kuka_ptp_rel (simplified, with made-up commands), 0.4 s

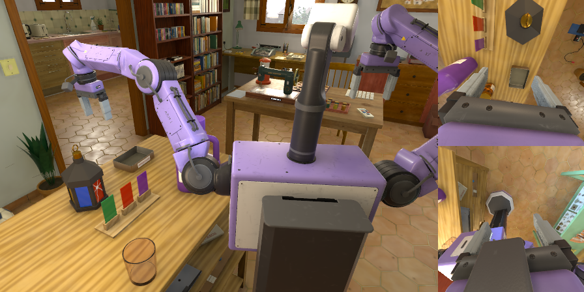R joints 170 51 57 100 27 -155 113, 336 -258 448, 0 0 -100, 0 -100 0, 94. L joints 154 23 -61 59 53 -111 -52, 361 666 336, 5 -7 -100, 42 91 -4, 94. Torso joints 808. Base. Camera -529 163 706, 88 6 -47, 7 -100 1

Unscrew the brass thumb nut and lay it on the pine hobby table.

R: PTP_REL {A1 -0.13, A2 0.06, A3 0.10, A4 0.08, A5 -0.16, A6 0.11, A7 -0.03}
L: PTP_REL {A1 -0.80, A2 2.84, A3 -9.43, A4 1.52, A5 0.24, A6 4.17, A7 -14.75}
